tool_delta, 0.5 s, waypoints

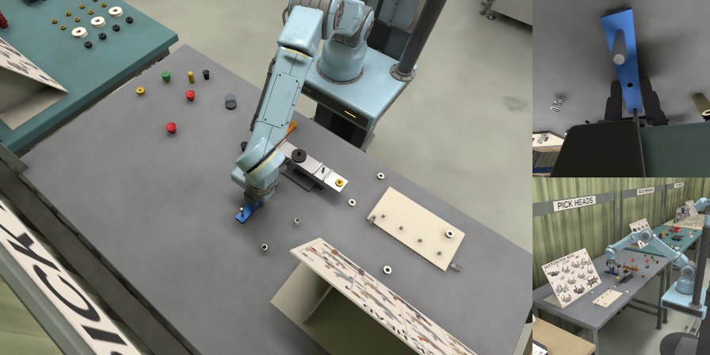R -7 757 373, 0 100 1, -79 0 62, 23. Base. Camera 775, 1 86 50, 100 -1 0

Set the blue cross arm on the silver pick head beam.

R434456393500500501477 B500500500
